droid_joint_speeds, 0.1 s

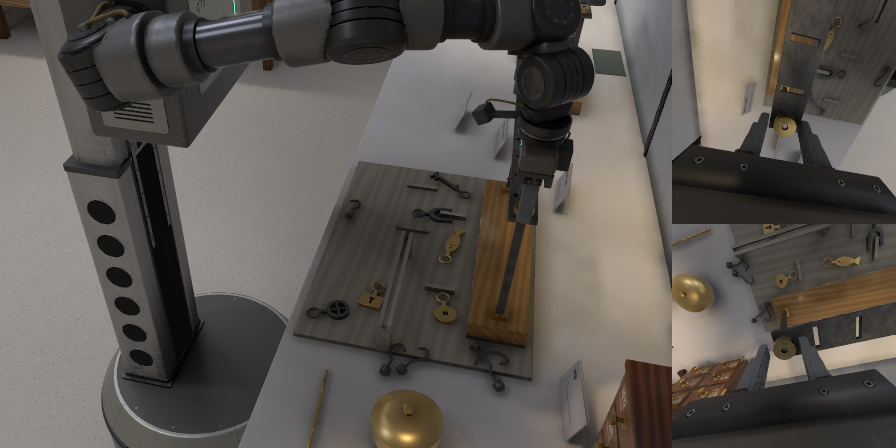R joints 110 4 -129 46 -76 40 132, 677 -199 1031, 0 0 -100, 2 100 0, 42. L joints 112 -1 -141 48 -64 49 -131, 682 171 1031, 0 0 -100, -100 3 0, 41. Torso joints 728. Base. Camera 578 -1038 1647, -17 75 -64, 97 23 1

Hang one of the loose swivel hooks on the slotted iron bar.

[0.23, -0.05, -0.10, -0.05, -0.17, 0.24, -0.22, 0.62, 0.24, -0.02, -0.07, 0.02, -0.14, 0.22, -0.01, 0.62, 0.003, 0.000, 0.000, 0.00]
